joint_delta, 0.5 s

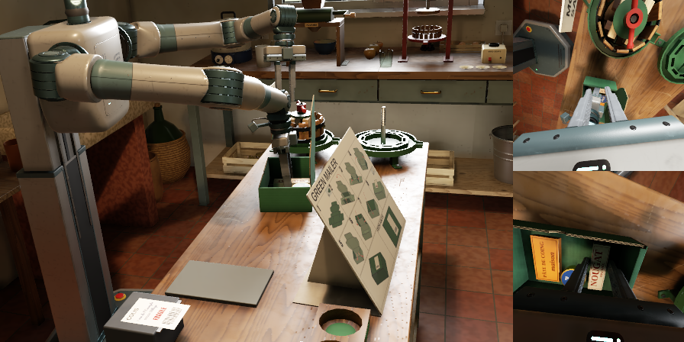R joints 85 3 -111 80 -97 67 -100, 624 64 19, 9 0 -100, 0 100 0, 45. L joints 81 45 -70 101 95 -92 -15, 615 209 247, 0 -26 -96, 94 32 -9, 30. Torso joints 737. Base. Camera 784 -1560 747, -15 91 -39, 99 13 -7

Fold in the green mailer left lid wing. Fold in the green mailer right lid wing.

R559522527562539541599500 L515471493467492482477500 T499 B500500500
